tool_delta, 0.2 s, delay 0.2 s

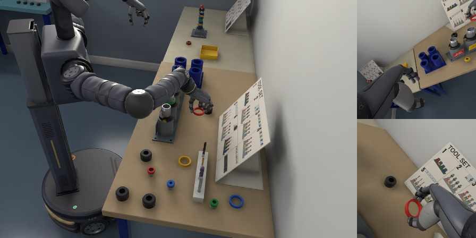R 145 827 1050, 0 100 0, 98 0 17, 46, tips 15 15 124, 24 75 125, 6 76 125, -10 41 57, -22 41 52. L -185 634 1551, 0 100 0, -100 0 -5, 46, tips 15 -16 124, 24 -77 125, 6 -78 125, -10 -40 66, -21 -39 59. Base. Camera 937, 4 65 76, 100 -6 0

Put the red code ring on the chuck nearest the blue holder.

R588478459501500483486t501523496i499488498m500488497r500501499l500500499 L500500500500500500501t500500500i500500500m500500500r500500500l501500500 B500500500
